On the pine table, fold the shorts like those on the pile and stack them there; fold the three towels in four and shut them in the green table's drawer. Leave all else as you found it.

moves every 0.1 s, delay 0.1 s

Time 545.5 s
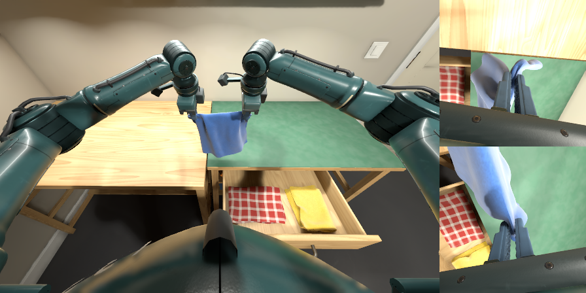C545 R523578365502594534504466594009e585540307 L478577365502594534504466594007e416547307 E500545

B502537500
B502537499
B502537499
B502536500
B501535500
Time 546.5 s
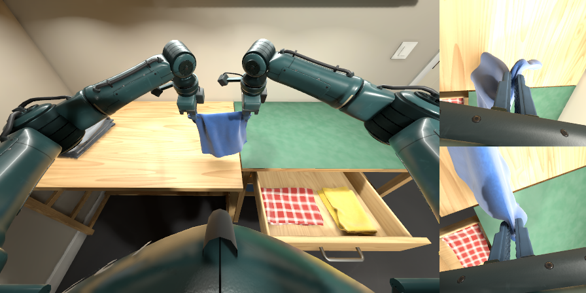C545 R523578365502594534504466594009e585540307 L478577365502594534504466594007e416547307 E500545

B501522500
B501518500
B501514500
B500510500
B500507500
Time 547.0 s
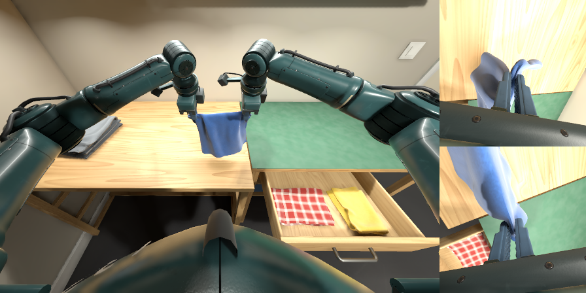C545 R523578365502594534504466594009e585540307 L478577365502594534504466594007e416547307 E500545

hold
B503503500
B507507500
B512513499
B516519499
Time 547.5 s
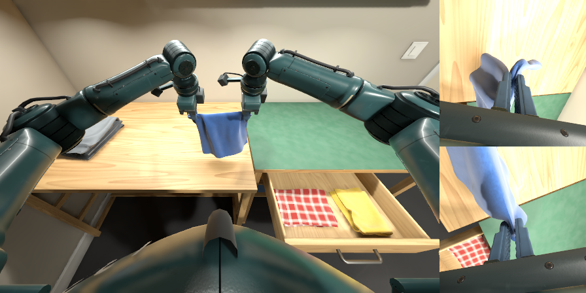C545 R523578365501594534504466594009e585541308 L478577365501594534504466594007e416547308 E500545

B520524499
B523527499
B526530499
B529533499
B530534498
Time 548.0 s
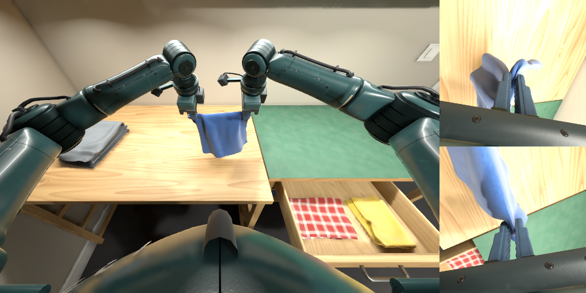C545 R523578365501594534504466594009e585541308 L478577365501594534504466594007e416547308 E500545

B531535498
B531535499
B530534499
B528532499
B526530499
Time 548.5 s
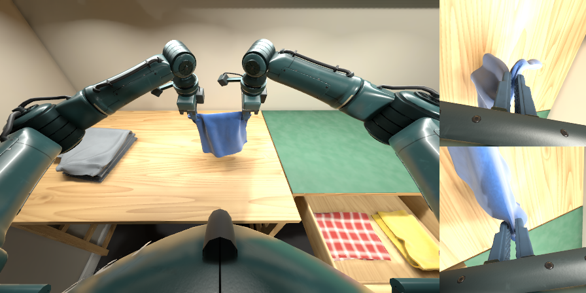C545 R523578365502594534504466594009e585540307 L478577365502594534504466594007e416547307 E500545

B523527499
B520523499
B516518499
B512513499
B507508499
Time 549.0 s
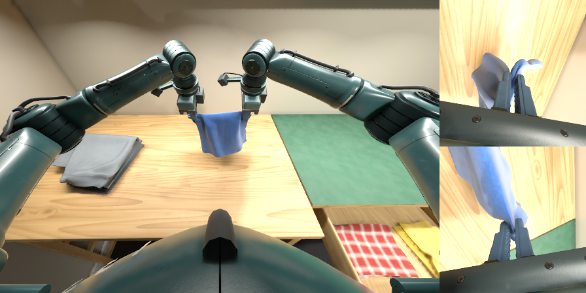C545 R523578365502594534504466594009e585540307 L478577365502594534504466594007e416547307 E500545

hold
hold
hold
hold
hold
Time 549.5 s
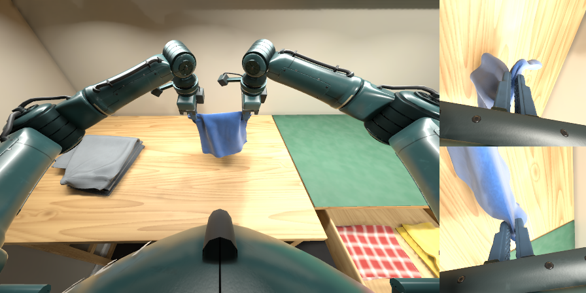C545 R523578365502594534504466594009e585541307 L478577365502594534504466594007e416547307 E500545

hold
hold
R500500500 L500500500
hold
hold
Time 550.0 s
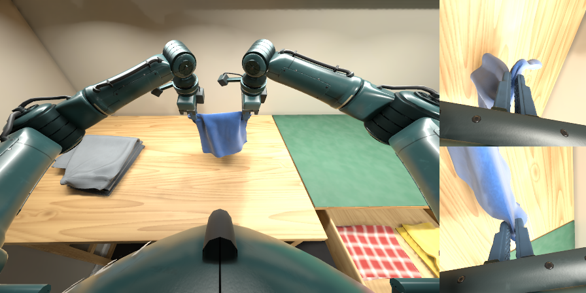C545 R523578365502594534504466594009e585541307 L478577365502594534504466594007e416547307 E500545

hold
hold
hold
hold
hold
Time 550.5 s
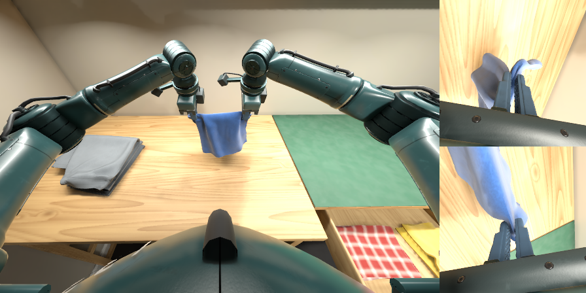C545 R523578365502594534504466594009e585541307 L478577365502594534504466594007e416547307 E500545

hold
hold
hold
hold
hold
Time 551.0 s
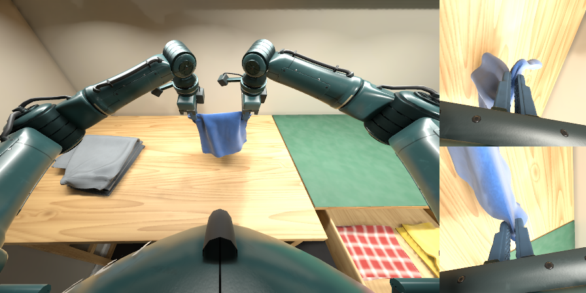C545 R523578365502594534504466594009e585541307 L478577365502594534504466594007e416547307 E500545

hold
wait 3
R500505503501499500500 L500505503
R500512505 L500512505501499500500
R501520505502498500500 L500520505503498500500
R500525502504497500500 L499525502504498500500
